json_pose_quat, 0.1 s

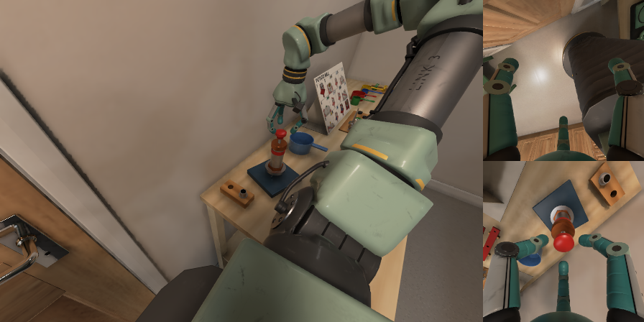R 227 -593 240, 6 -3 -100, 100 6 6, 54, tips 0 -35 146, 30 18 146, -30 17 146. L 283 135 222, 0 0 -100, 0 -100 0, 142, tips 0 82 147, 71 -41 147, -71 -41 147. Base. Head -59 41. Camera 67 -75 550, 39 -64 -66, -85 -52 0
{"right": {"position": [0.227, -0.593, 0.240], "rotation": [0.033, 0.686, 0.727, 0.009], "gripper": 0.054, "thumb": [0.000, -0.035, 0.146], "index": [0.030, 0.018, 0.146], "middle": [-0.030, 0.017, 0.146]}, "left": {"position": [0.283, 0.135, 0.222], "rotation": [0.001, -1.000, 0.000, 0.001], "gripper": 0.142, "thumb": [0.000, 0.082, 0.147], "index": [0.071, -0.041, 0.147], "middle": [-0.071, -0.041, 0.147]}, "base": [0.000, 0.000, 0.000], "head": [-1.022, 0.715]}

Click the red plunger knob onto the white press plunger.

{"right": {"position": [0.220, -0.579, 0.282], "rotation": [0.077, 0.597, 0.798, -0.028], "gripper": 0.073, "thumb": [0.000, -0.045, 0.147], "index": [0.039, 0.022, 0.147], "middle": [-0.039, 0.023, 0.147]}, "left": {"position": [0.283, 0.136, 0.222]}}
